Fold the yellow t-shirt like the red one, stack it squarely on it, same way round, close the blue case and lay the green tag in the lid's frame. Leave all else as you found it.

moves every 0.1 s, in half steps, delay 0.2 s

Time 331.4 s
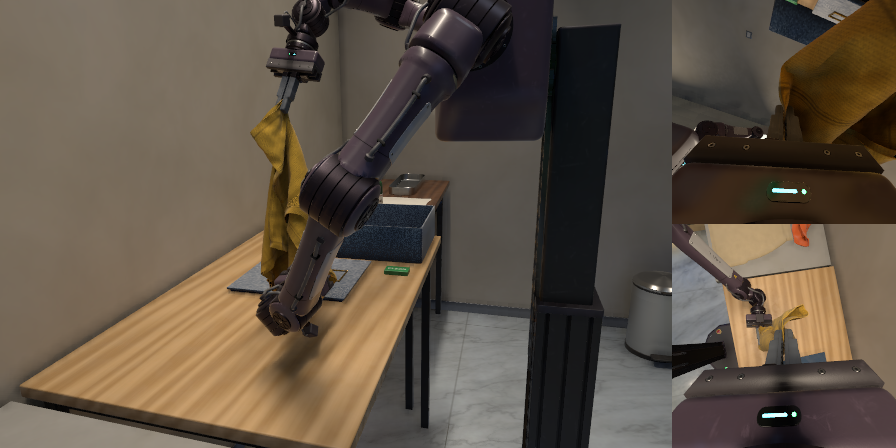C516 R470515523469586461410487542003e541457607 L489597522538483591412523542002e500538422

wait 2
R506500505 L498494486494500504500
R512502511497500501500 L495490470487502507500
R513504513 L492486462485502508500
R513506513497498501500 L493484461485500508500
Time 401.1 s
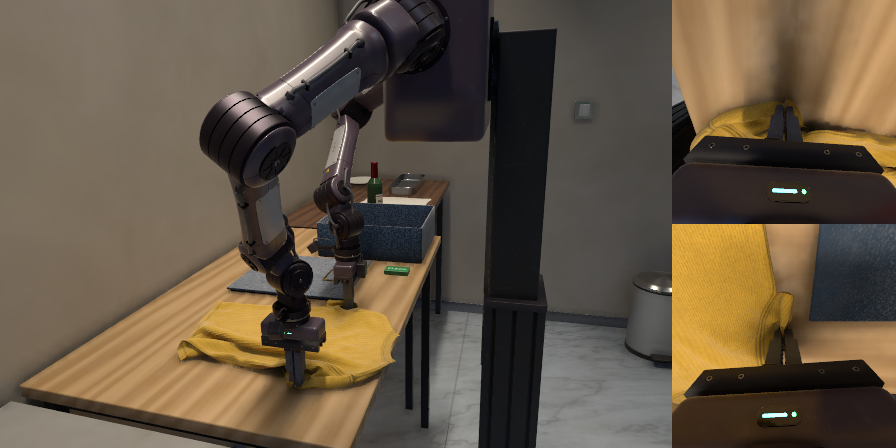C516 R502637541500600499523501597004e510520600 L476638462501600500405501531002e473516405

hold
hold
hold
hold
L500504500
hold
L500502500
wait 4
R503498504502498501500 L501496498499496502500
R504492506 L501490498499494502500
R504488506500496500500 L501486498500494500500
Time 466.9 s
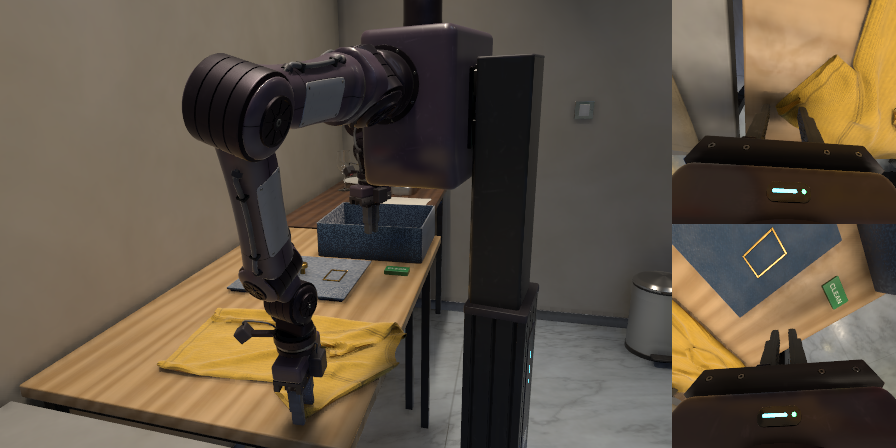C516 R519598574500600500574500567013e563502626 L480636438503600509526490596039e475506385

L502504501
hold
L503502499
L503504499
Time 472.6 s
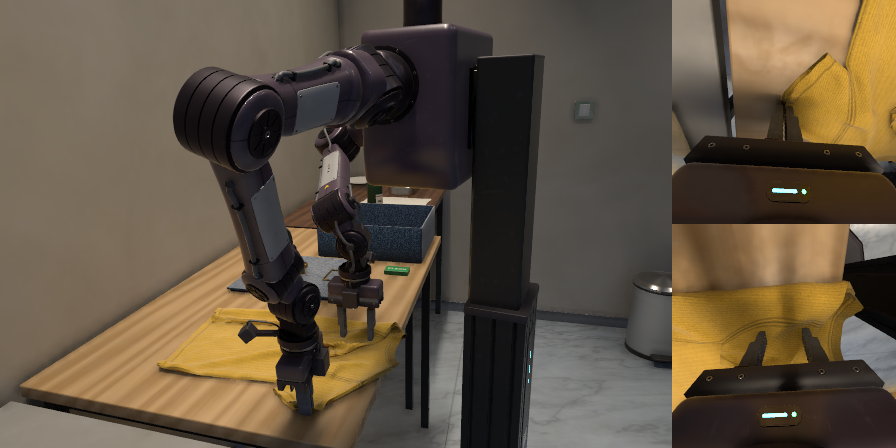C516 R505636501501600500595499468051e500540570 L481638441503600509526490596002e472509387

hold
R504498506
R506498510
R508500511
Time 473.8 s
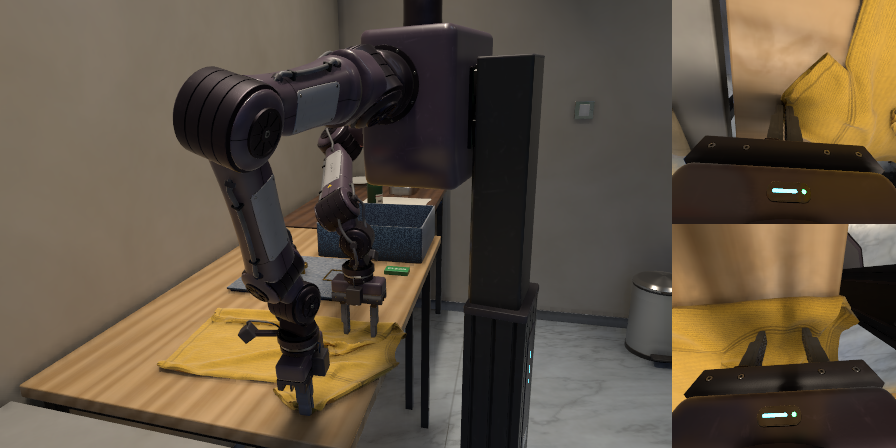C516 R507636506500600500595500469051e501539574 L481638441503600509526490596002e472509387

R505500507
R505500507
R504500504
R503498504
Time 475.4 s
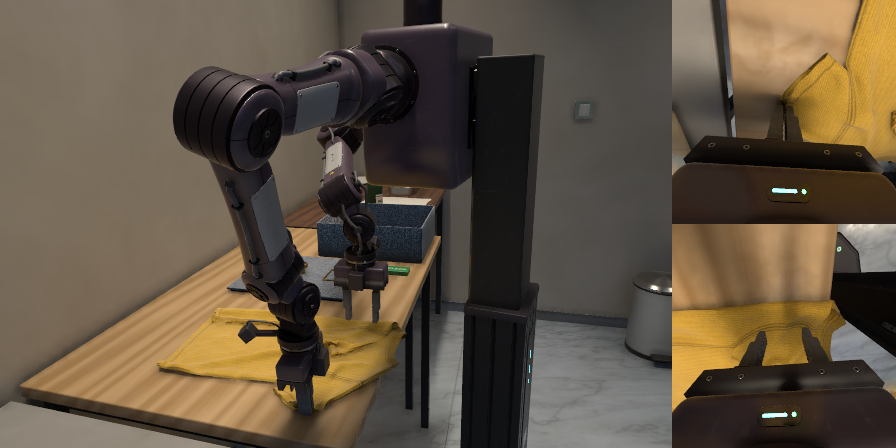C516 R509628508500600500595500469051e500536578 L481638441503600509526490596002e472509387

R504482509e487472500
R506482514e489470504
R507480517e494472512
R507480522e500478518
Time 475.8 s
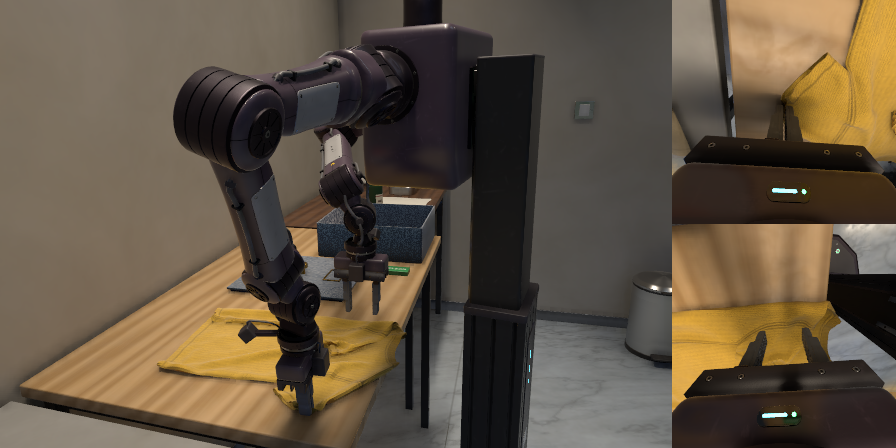C516 R509624510500600500595500469051e498530579 L481638441503600509526490596002e472509387

R507482526e503480524
R508482529e508484529
R509482531
R511482535
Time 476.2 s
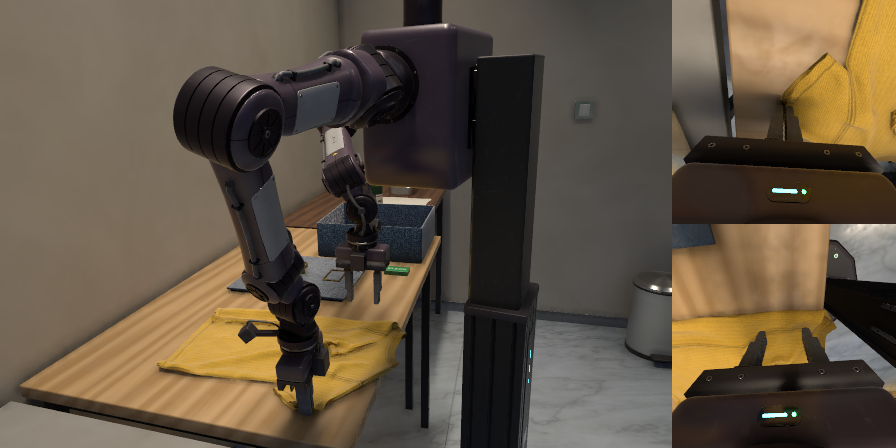C516 R510620516500600500595500469051e499526584 L481638441503600509526490596002e472509387

R510482539
R511484541
R511484544
R512482547
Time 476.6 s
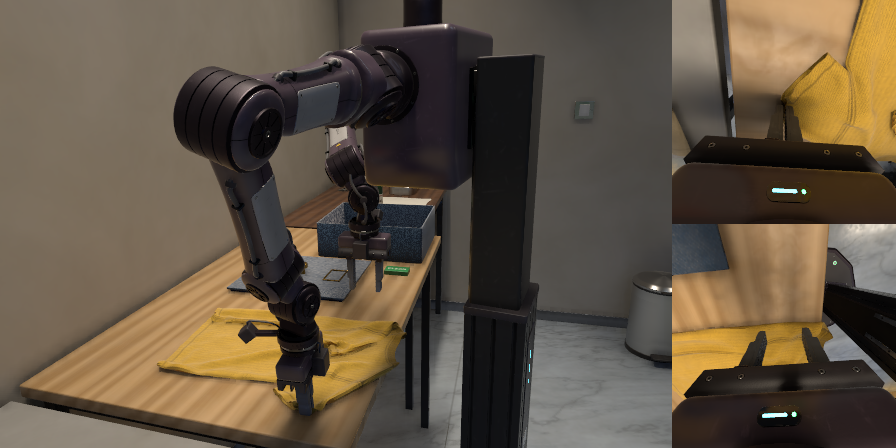C516 R512616524500600500595500469051e503522593 L481638441503600509526490596002e472509387

R512482547
R512484551
R513486549
R510490530e522478527
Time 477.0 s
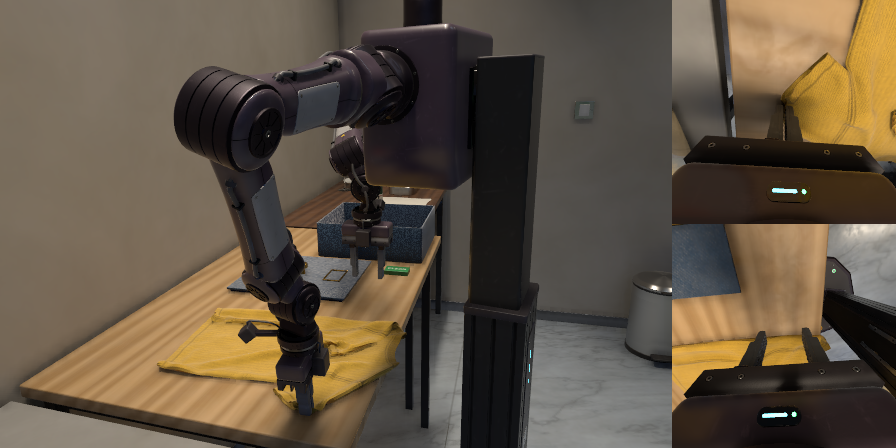C516 R514612534500600500595500469051e510517603 L481638441503600509526490596002e472509387

hold
hold
hold
R504498506 L502494501497500501500
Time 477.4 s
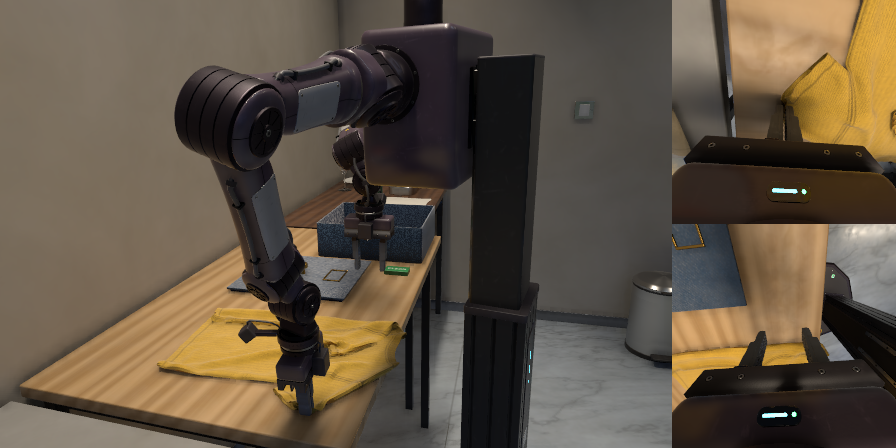C516 R515611538500600500595500469051e513514607 L481638441503600509526490596002e472509387

R504496513500498500500 L502486501
R505496516 L503480504496500503500
R506496514 L502478505495500502500
R506494514500498500500 L505478507495500502500
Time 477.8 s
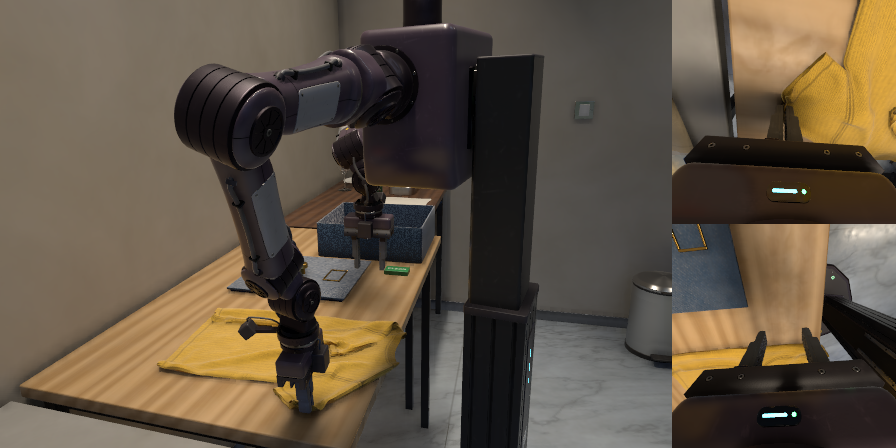C516 R515610540500600500595500470051e515514609 L481635441502600507526492596002e473508386

R505494516 L504478506495500502500
R505494516 L504478509495500502500
R504494518500498500500 L506478510495500502500
R504494518 L507476513495498502500
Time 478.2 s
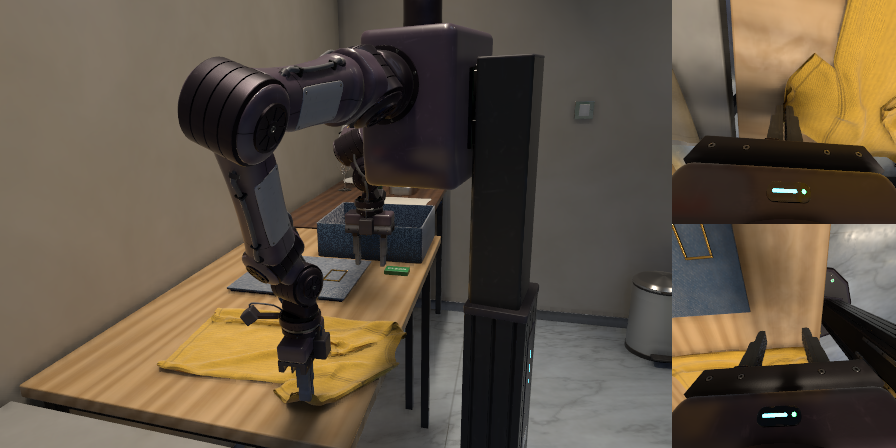C516 R516609543500600500596500471051e519512611 L482631443501600503526497596002e474507385

R506494519 L507476513495498502500
R506494519500498500500 L506476514495500502500
R505494521 L507476517495500502500
R505494521 L508476520495500502500
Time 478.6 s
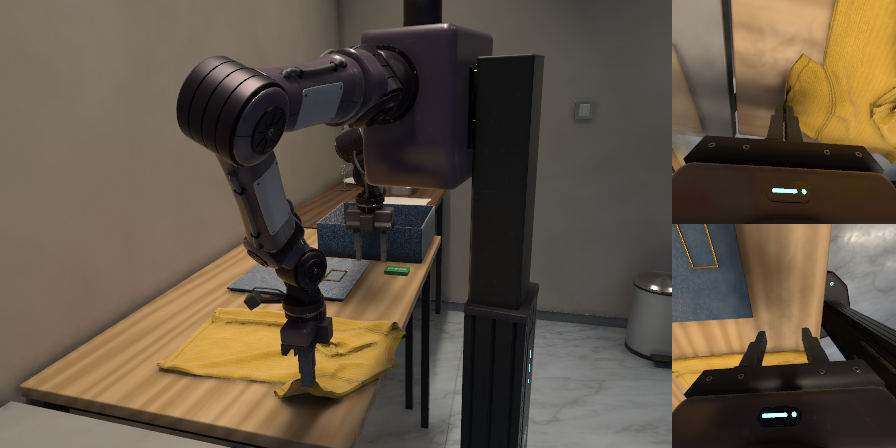C516 R517608547500600500596500472051e524510615 L483626446500600500526500597002e473507386

R505492521500498500500 L510474525492500503500
R507492522 L512476529492500503500
R506494523500498500500 L511476530492500503500
R506494523 L513478531493500501500
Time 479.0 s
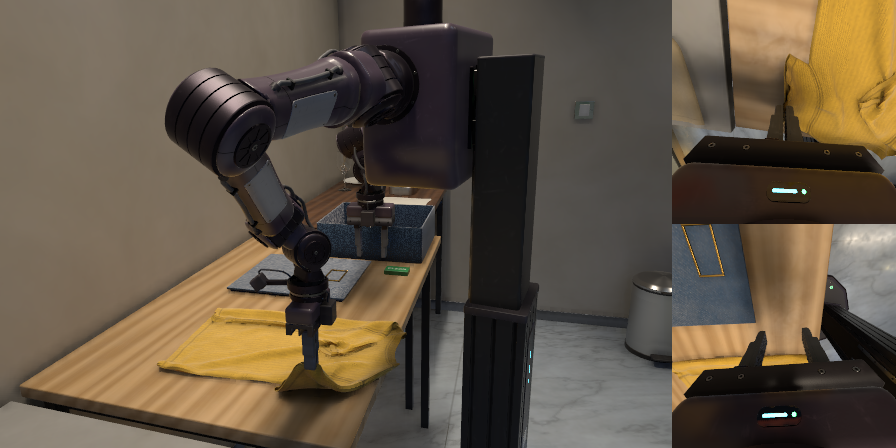C516 R517606552500600500596500474051e530507618 L484620451498600495525505597002e467512390

R506492523502498501500 L512480533492500503500
R506492523 L514482534492500503500e429544587
R506492523500498500500 L512484538492500503500e428540602
R508492524 L513486540492500503500e431530620
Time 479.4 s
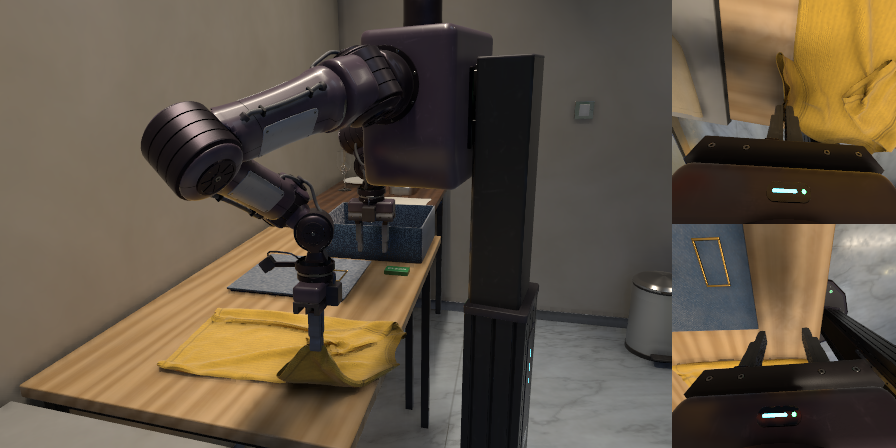C516 R518605557500600501597500475051e537505621 L487616458497599490526510596002e453521405

R507492526500498500500 L517486542492500503500e435516633
R506492523500496500500 L516486544492498503500e446496643
R506492523 L516488544492498503500e458482645
R506492523500498500500 L515494541492500503500e476482631
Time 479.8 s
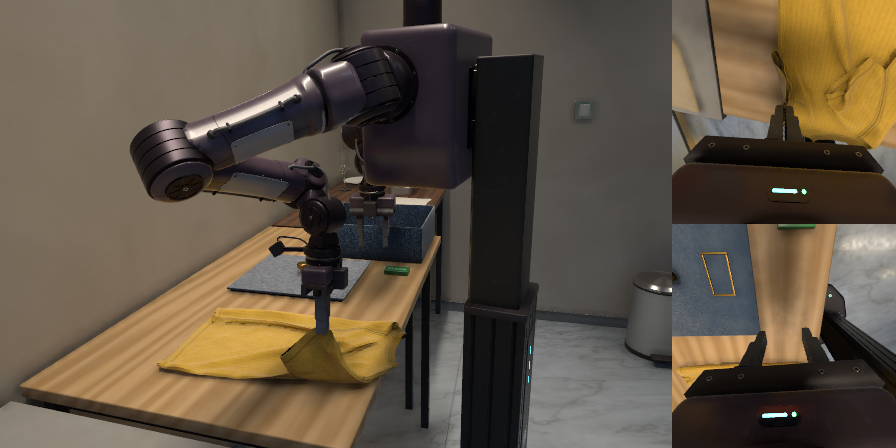C516 R519603562500600500597500477051e545503624 L489613468495599485525516595002e440524433

R506492523 L515498541492500503500e490486616
R506490523502498501500 L517500542492500503500e500488606
R507490522 L517502542493500501500e509484597
R505492521500498500500 L514504543495500502500e514480588
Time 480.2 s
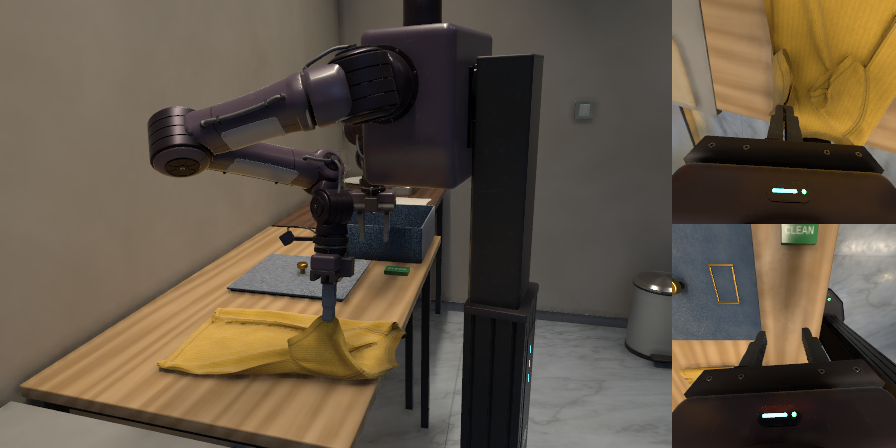C516 R520601568500600500598500478051e554501625 L492612477493597478525523594002e437521460

R504492522 L515504541495500502500e515480577
R504492522500498500500 L516504539493500501500e519480573
R505492521500496500500 L513506536493500501500e524478568
R506492519 L512510533495500502500e527480563
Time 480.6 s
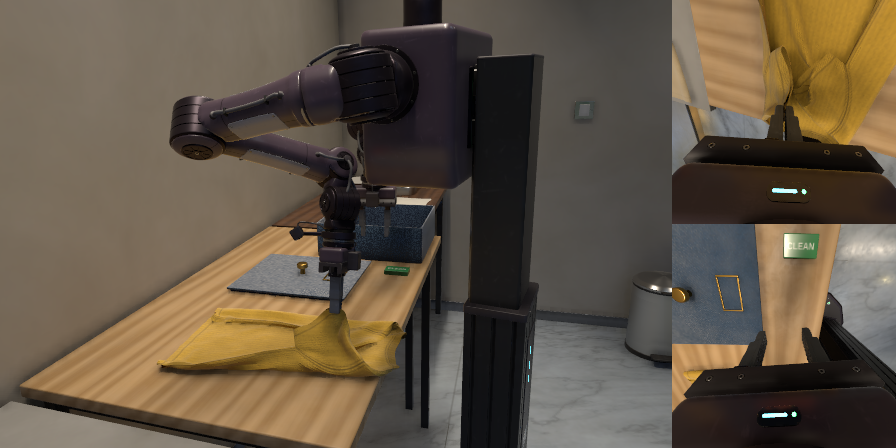C516 R521600573500600500598500480051e563501626 L495613487492596473525528593002e441517478

R506492519 L511512532495500502500e528480559
R503490520500498500500 L511514530495500502500e530482556
R503490520 L510516530495500502500e531488549
R504492518502498501500 L509520527494500504500e530500542
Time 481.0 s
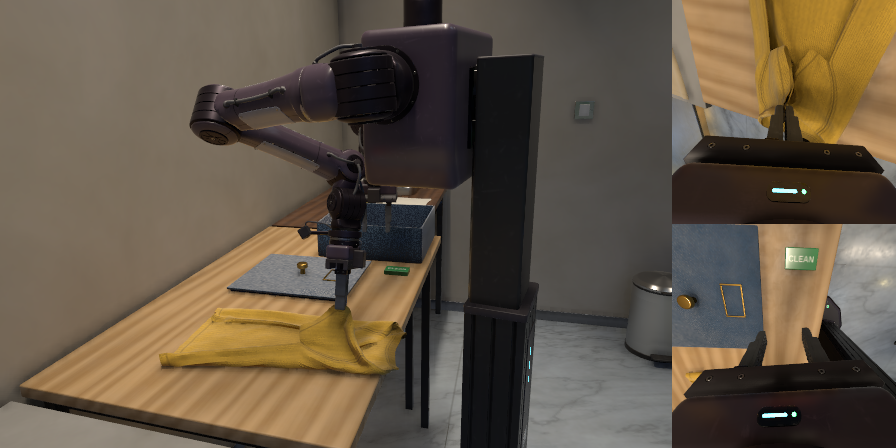C516 R522598578500600500598500482051e571501625 L498616494490595469524533591002e447513492

R504492518 L509520522495500502500
R504492518501498498500 L507520517495500502500
R505492516 L506520514495500502500
R504492515500498500500 L505518512495500502500
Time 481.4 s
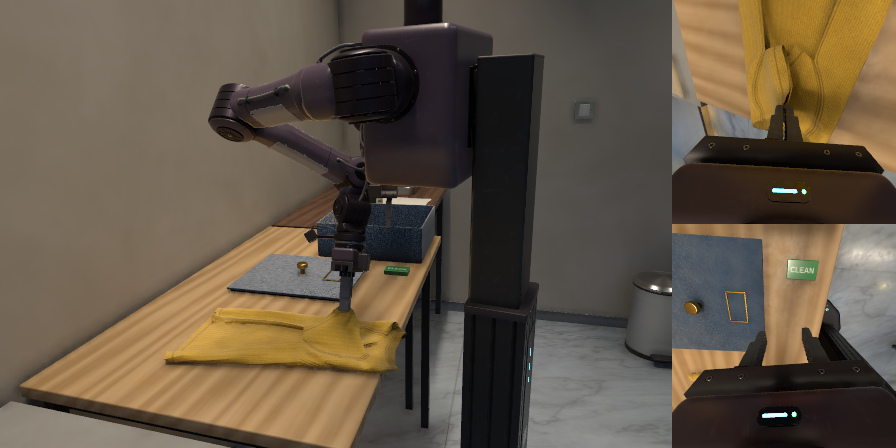C516 R523597583500600500599500483051e577501625 L499620500489593464524537590002e453515500

R504494515 L504518511496500503500
R504494515502498501500 L504520509496500503500
R504492515 L505520507495500502500
R504492515500498500500 L504520506495500502500
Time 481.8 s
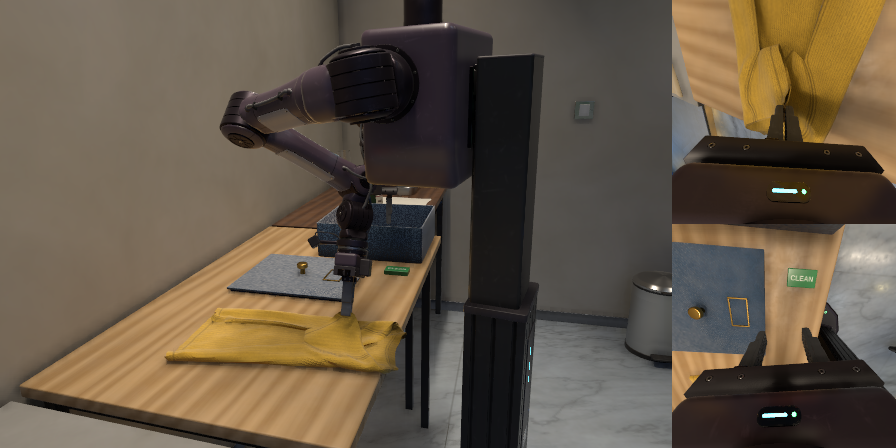C516 R524595587500600500599500485051e582502623 L500625503487591461523541588002e457518503

R504494513 L502520505
R503494513 L503518504497500501500
R502494510 L504518502496500503500e513524505
R504494511500498500500 L502518501496500503500
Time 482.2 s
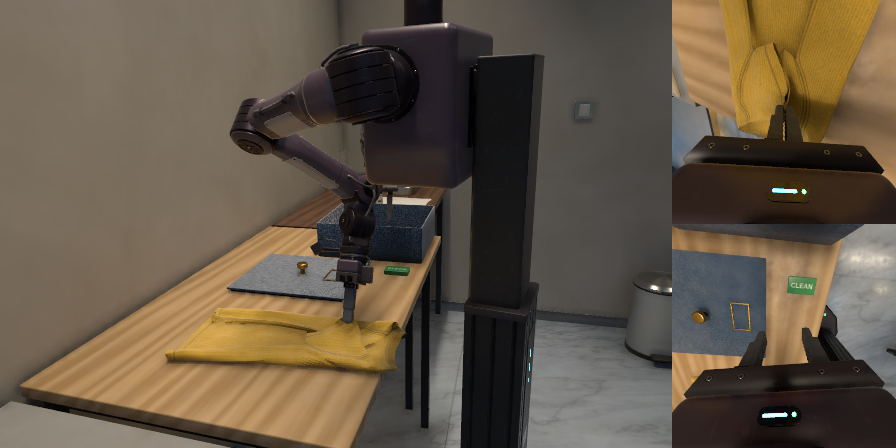C516 R524594591500600500599500486051e586502622 L501629505487590458523544587002e461522505

R504494509 L500516500497500501500
R503496504 L501510498497500501500
hold
hold
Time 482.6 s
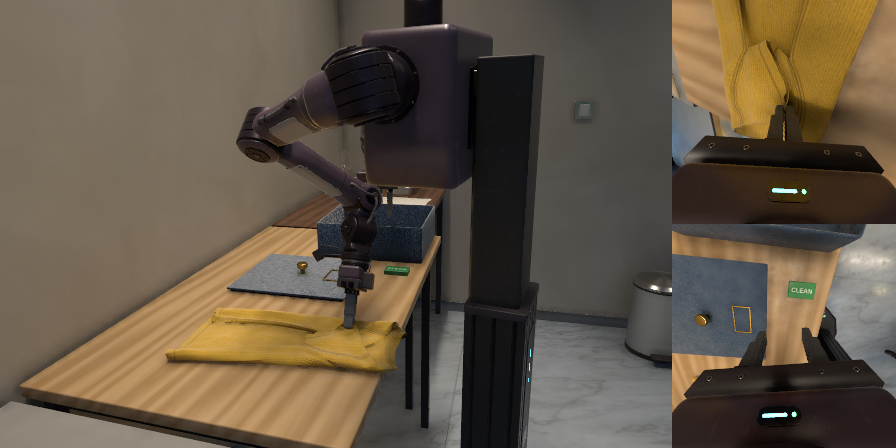C516 R525593593500600500599500486051e588503621 L501633505485588455522547586002e463526506

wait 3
R500498496 L499500497
L497500496
hold
hold
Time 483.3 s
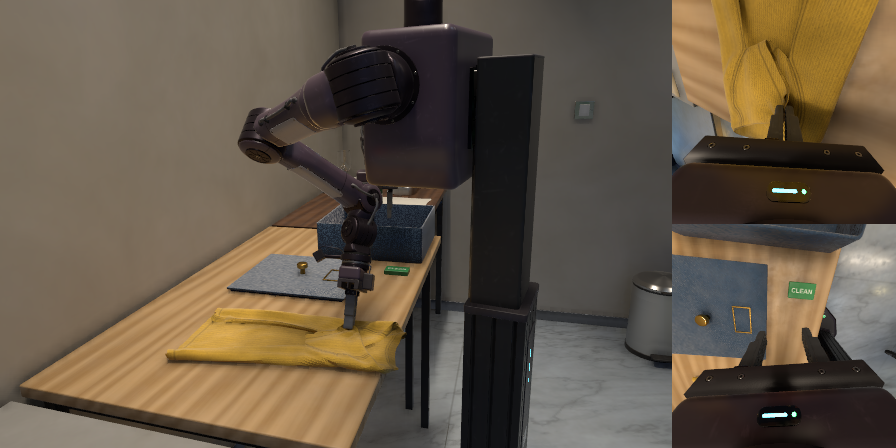C516 R525593593500600500599500486051e588503622 L501633505485588455522547585002e463526506

hold
L503500504511500496500
L504500511522500493500
L503500513527500491500
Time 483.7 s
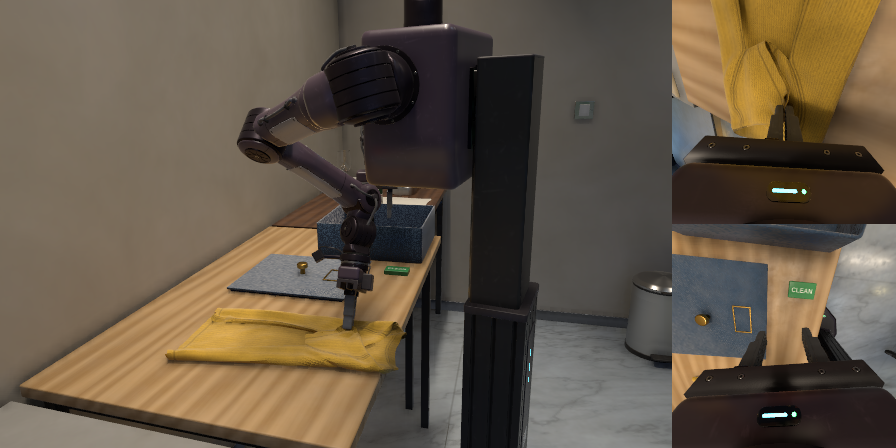C516 R525593593500600500599500486051e588503622 L501633506486590458522544587002e462525505

L504498511525500490500
L504498506514500494500
L503500504505500498500
hold
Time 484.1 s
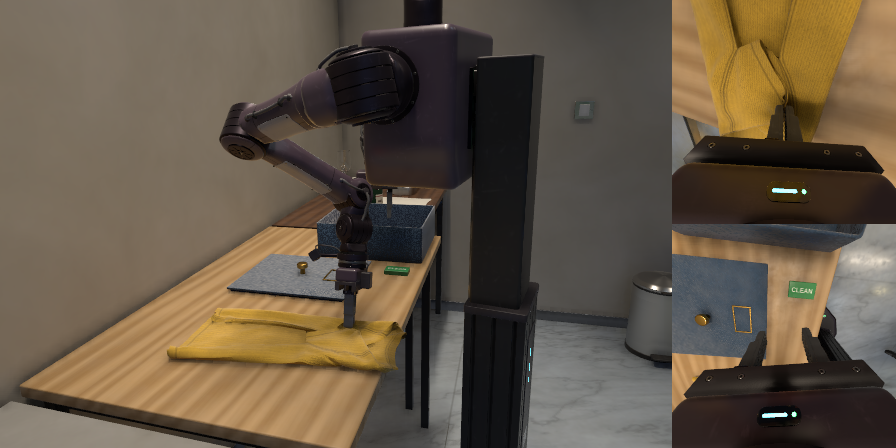C516 R524593593500600500599500486051e588503622 L501633508492596473525528593002e455522500

hold
L501498498500500500512
L501498498
R500498496 L502498501
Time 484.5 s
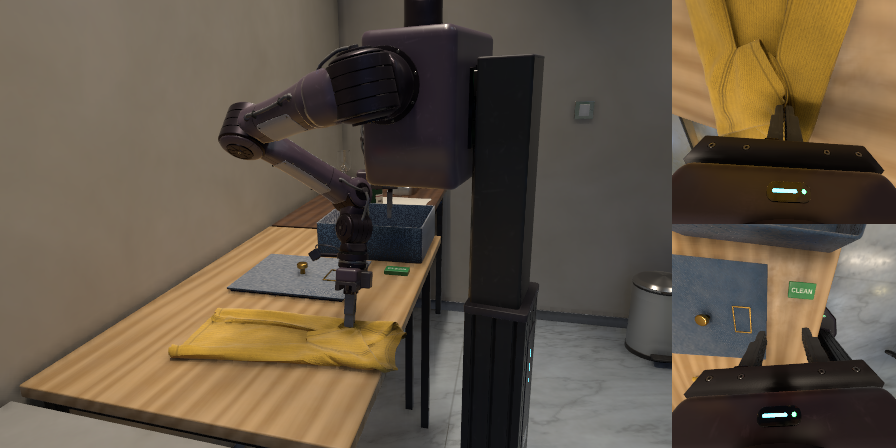C516 R525593593500600500599500486051e588503621 L502633509492596473525528593002e455522500

hold
L502500501
L502500501
hold
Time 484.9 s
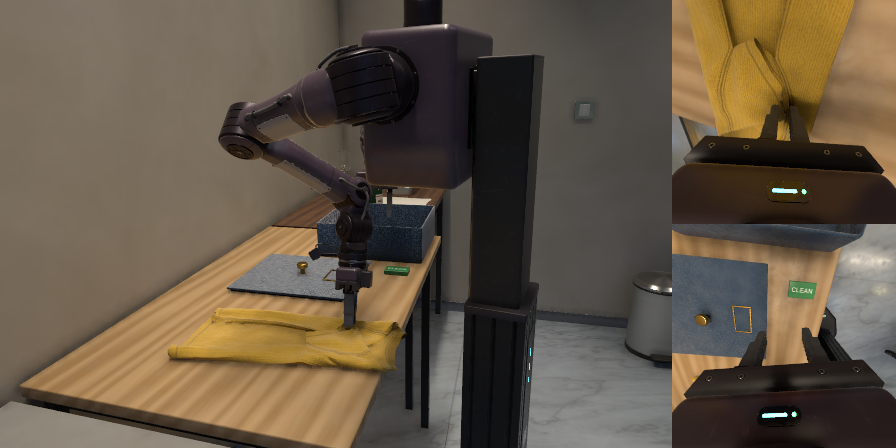C516 R525593593500600500599500486051e588503622 L502633509492596473525528593014e456522500

hold
hold
L502500501504500500500
L501500503507500499500
L502498501508500497500
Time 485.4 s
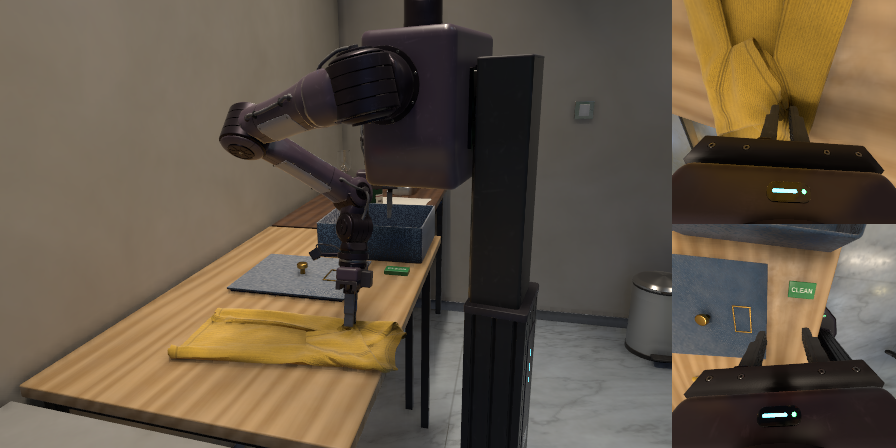C516 R525593593500600500599500486051e588503622 L502633510492596474525528593014e455522500

L502498501508500497500e486508479
L501498503508500497500
L502496501508500497500e485508477
L503496504510500498500
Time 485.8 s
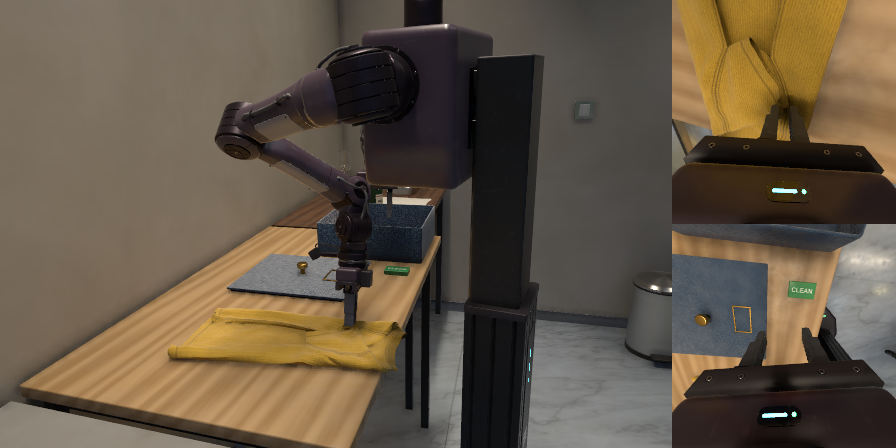C516 R525593593500600500599500486051e588503622 L502633511494598479525522594014e453523496

L503496504510500498500
L502492501508500497500
L500488500
L497482501
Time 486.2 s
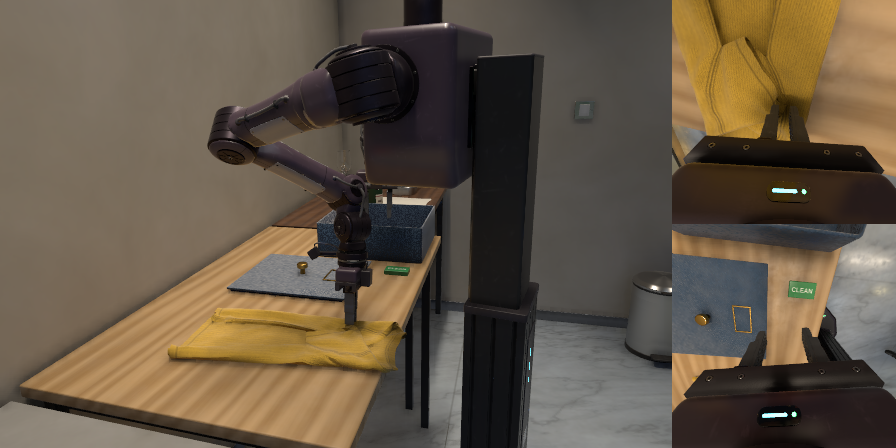C516 R525593593500600500599500486051e588503622 L502632512495599486526515596014e450523493

L497474501
L496470500
L496468500
L493466501
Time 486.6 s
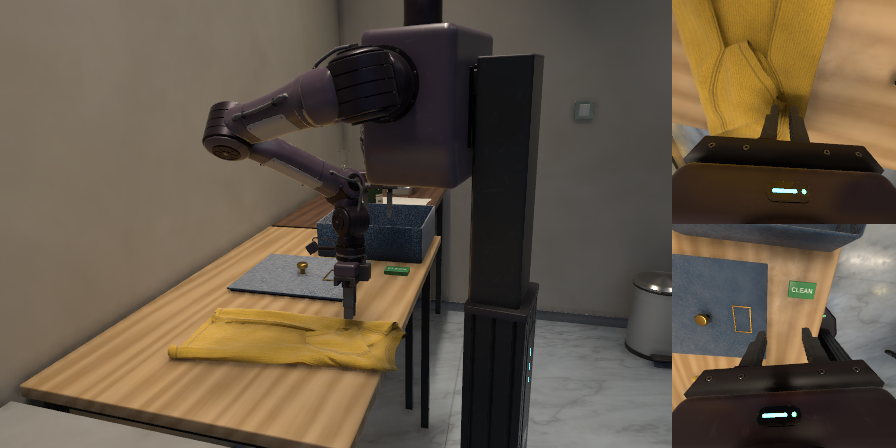C516 R525593593500600500599500486051e588503622 L502627512496599487525514596014e449520492

L493466501
L486468497503500499500
L479470492505500498500
L471468486
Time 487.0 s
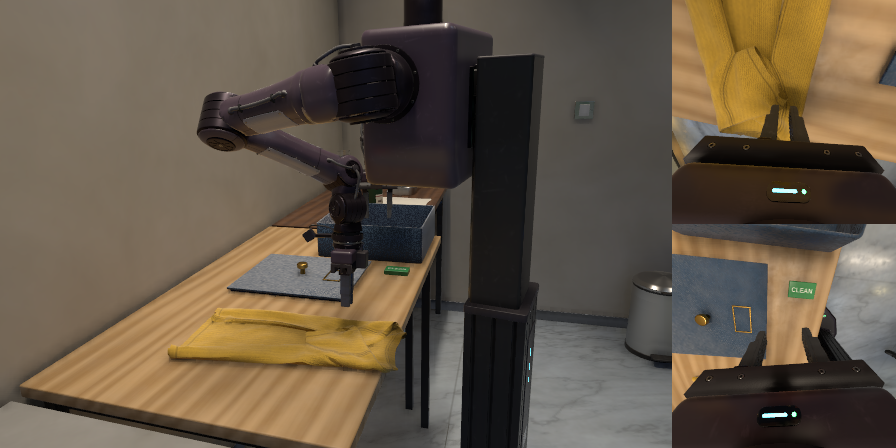C516 R525593593500600500599500486051e588503622 L500620513496599487525513596014e446515490

L463466481504500500500
L455466477505500498500
L448466474505500498500
L443466471505500498500
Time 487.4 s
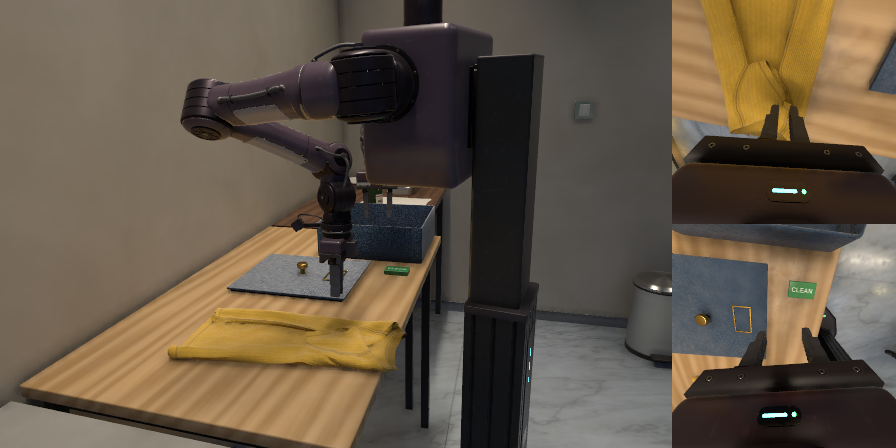C516 R525593593500600500599500486051e588503622 L493613510497600491526509596014e440508479

L437466470
L435468469503500499500e485456414
L436472472505500498500e492458413
L437474475505500498500e499468414
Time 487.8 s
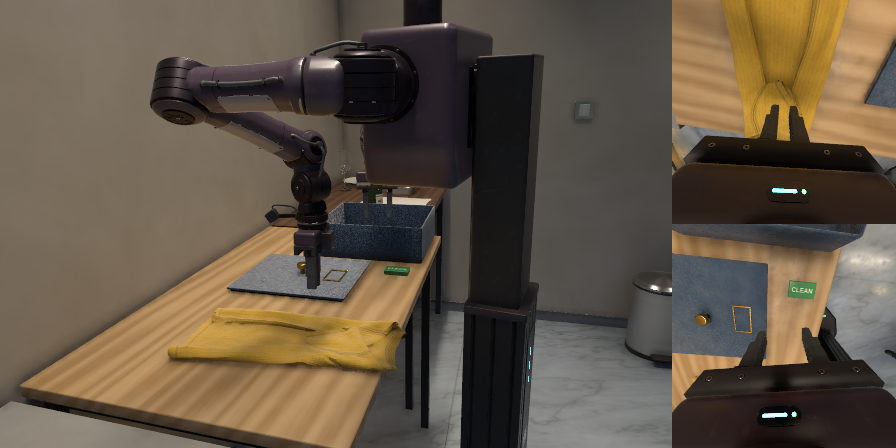C516 R524593593500600500599500486051e588503621 L479606504498600494526506596014e435499461

L438476477505500498500
L439480483
L443484489503500499500
L449490494503500499500
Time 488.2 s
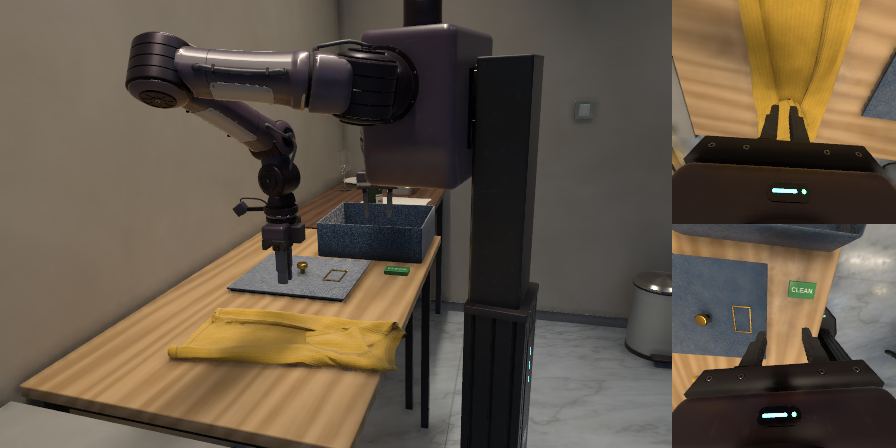C516 R525593593500600500599500486051e588503621 L465600499500600499526501597014e436493443

L453492499
L456494502
L458494503
L458494503
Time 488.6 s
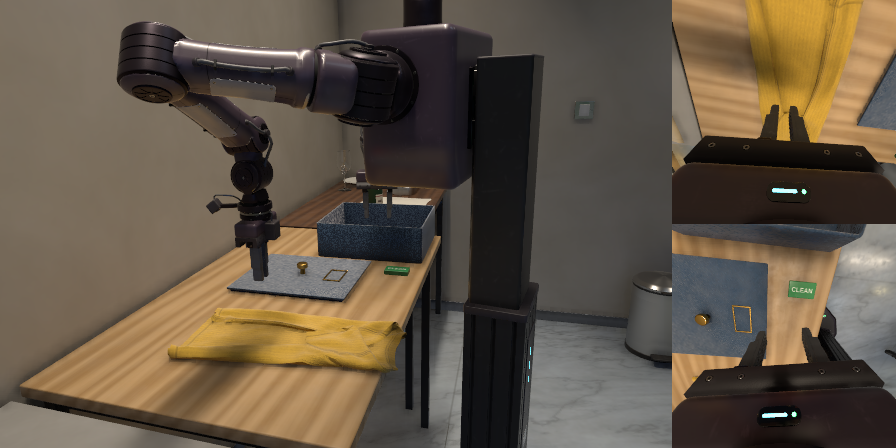C516 R524593593500600500599500486051e588503621 L454598499500600500526500597014e437492437

L459494502
L459496502e501490503
L461496502
L463496506
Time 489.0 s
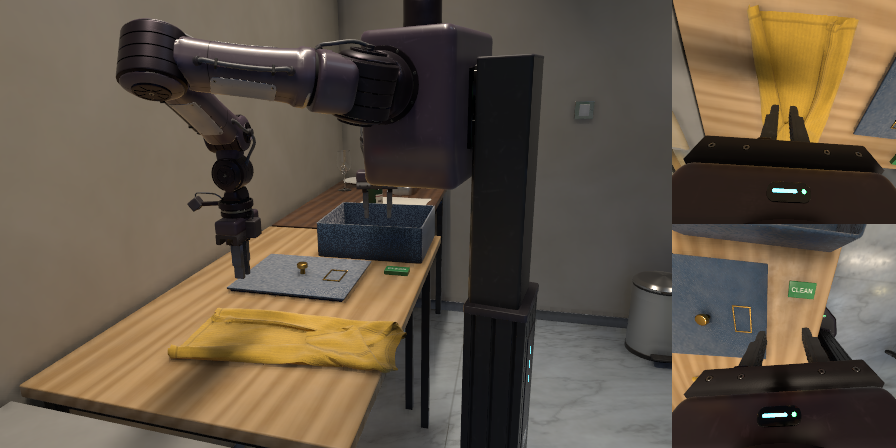C516 R524593593500600500599500486051e588503621 L444597500500600500526500597014e437490436

L465496507
L466496505
L467496503
L469498504
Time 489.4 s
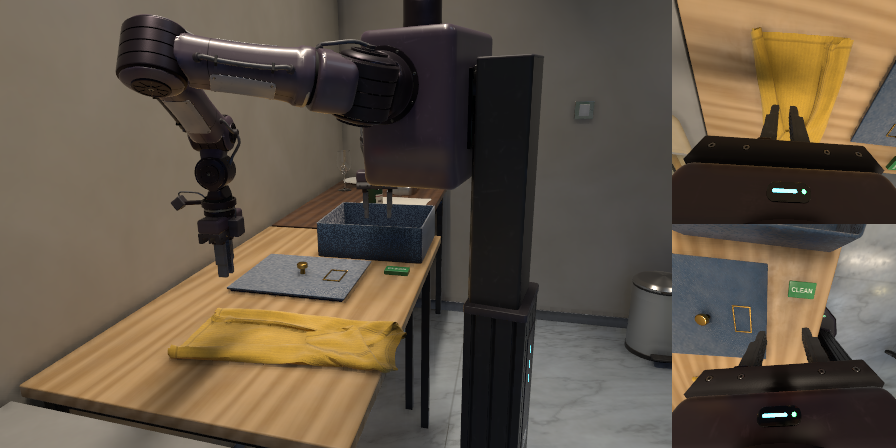C516 R525593593500600500599500486051e588503621 L436596501500600500526500597014e437490437

L470498507
L470498507
L472498506
L475498505
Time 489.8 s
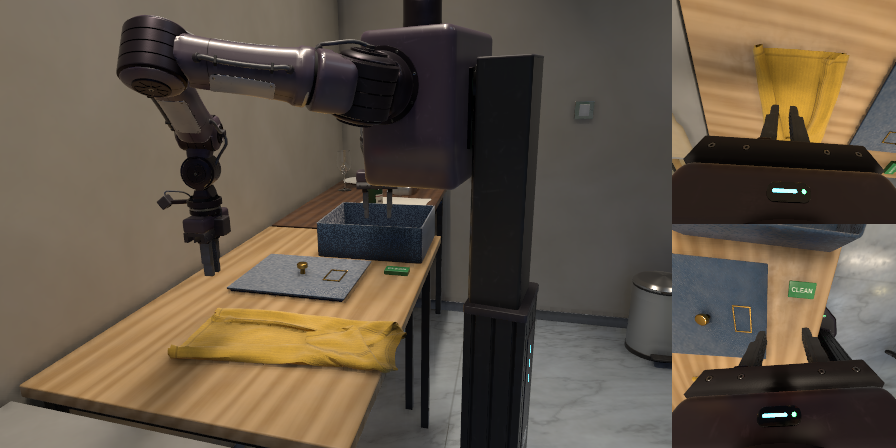C516 R524593592500600500599500486051e588503621 L428596503500600500526500597014e437490439

L478498504
L487498503
hold
hold
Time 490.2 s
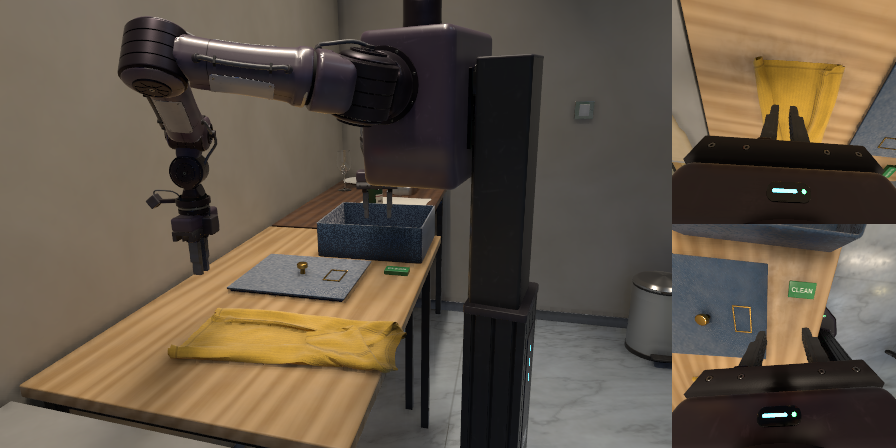C516 R524593593500600500599500486051e588503621 L423596504500600500526500597014e436490441

L502500496
hold
hold
L497514496495498502516
L494528495485496504500
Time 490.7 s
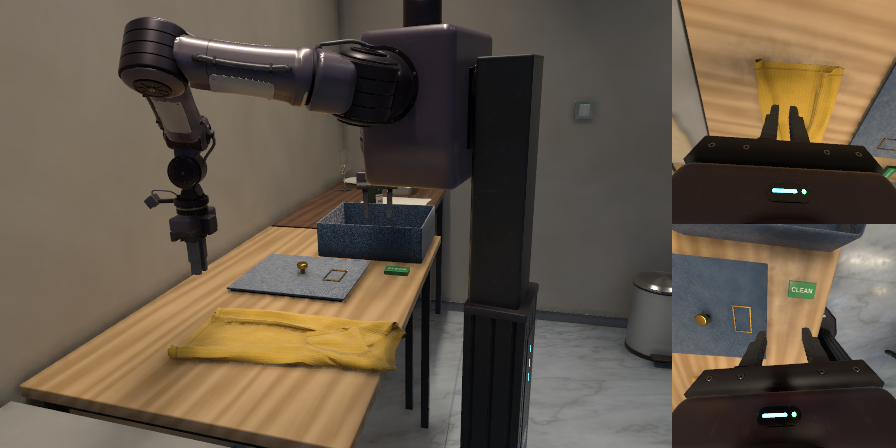C516 R525593592500600500599500486051e588503621 L423596504500600500526500597014e436490441

L491538495480494503500
L488542496478494504500
L488546494473494504500e500524588
L488550492472494506500
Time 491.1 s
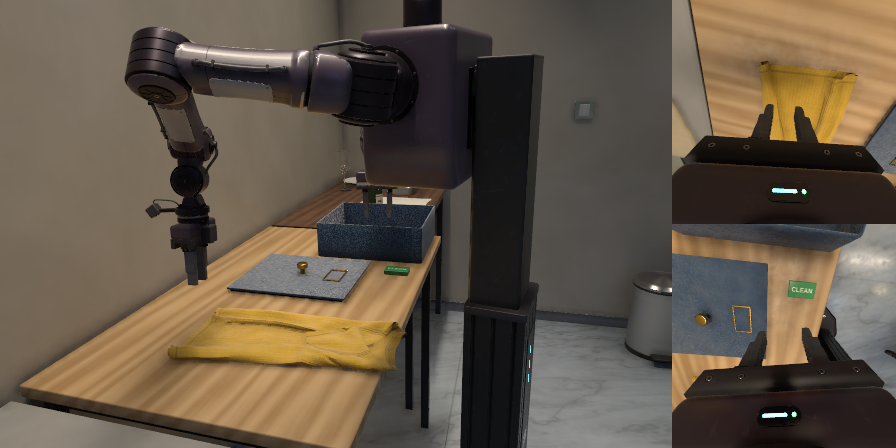C516 R524593593500600500599500486051e588503621 L421604504498599486522514597030e435494453

L488552494472494506500
L488552494470494505500
L488550494470494505500
L488548492472494506500
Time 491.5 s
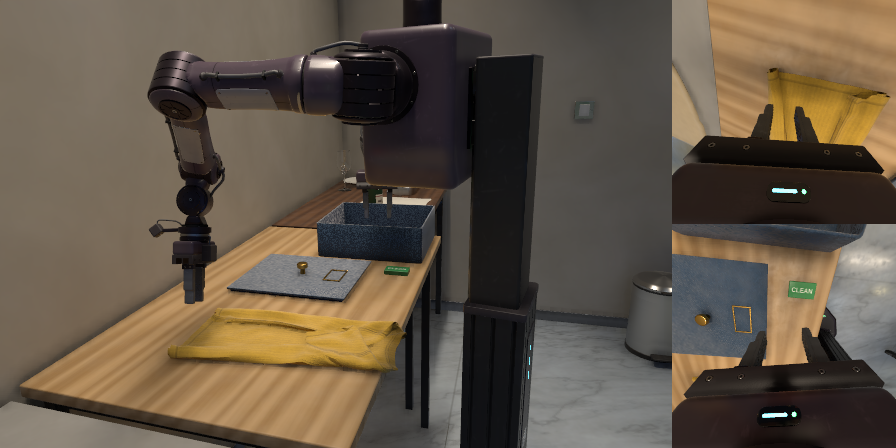C516 R525593593500600500599500486051e588503621 L418616503496593464516536592030e438504473

L490546493474494507500
L490542493477494506500
L491532495481496506500
L493524496487498504500
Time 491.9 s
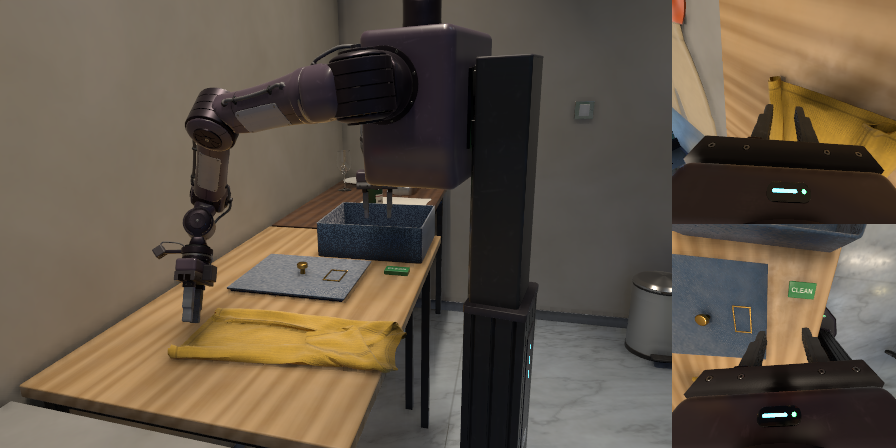C516 R525593593500600500599500486051e588503621 L415626502495584446510554583030e448520491

L498514495491500504500e565574535
L503504495496500503500e539546515
Le513516505
hold
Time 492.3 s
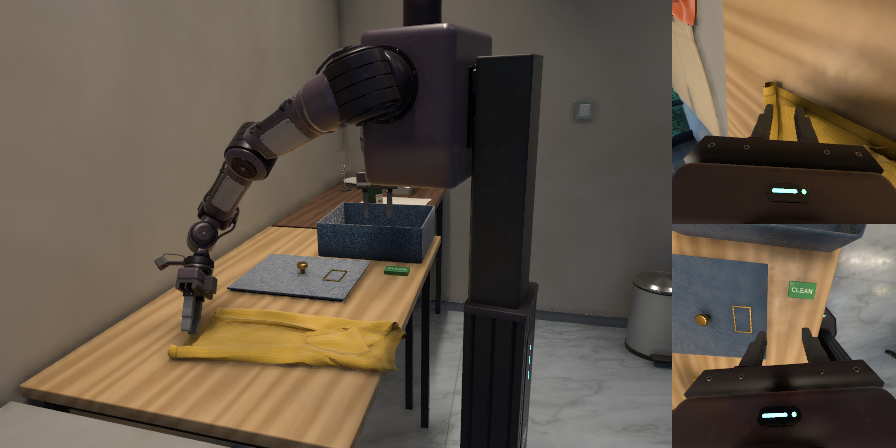C516 R525593593500600500599500486051e588503621 L414630502494580440508561579030e460533499

hold
hold
L501498485505500498516
L499494479514500498500
L497490480521500497500
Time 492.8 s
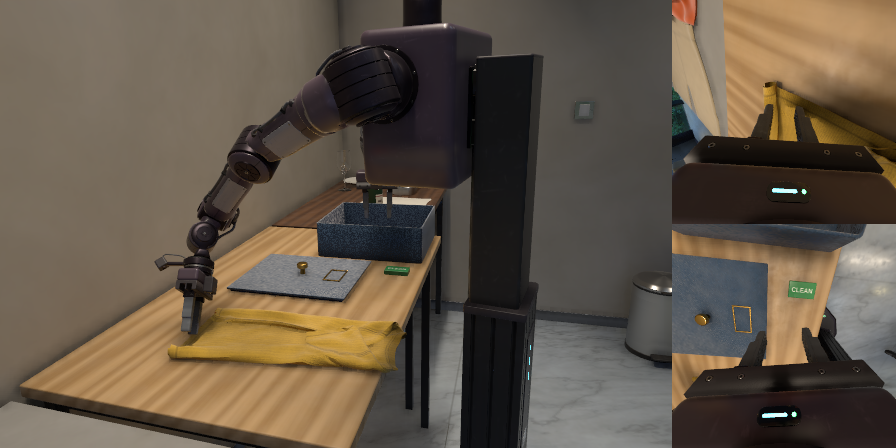C516 R525593593500600500599500486051e588503621 L414631502493580440508560579030e456531496

L499492479524500497500e438452415
L499492479527502496500e448464409
L501492480529502497500
L500496482530500497500
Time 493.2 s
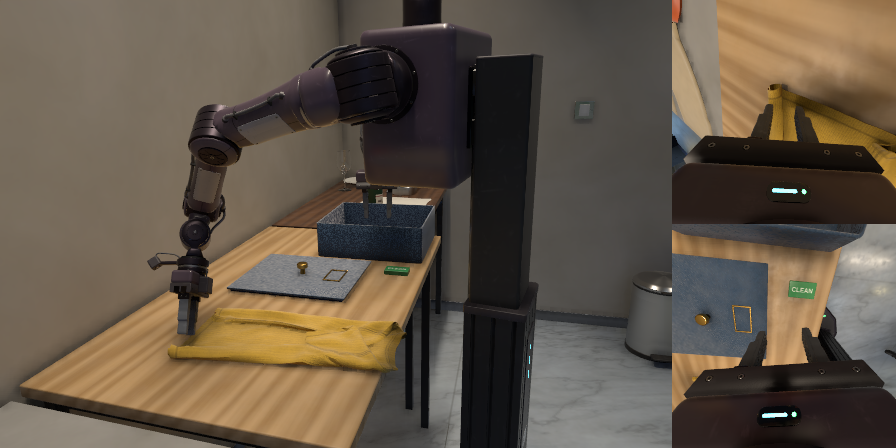C516 R524593592500600500599500486051e588503621 L413629497495588453510547588044e441519477

L500498482531500496500
L499498484532502494500
L498498486534502495500
L501500489534502495500
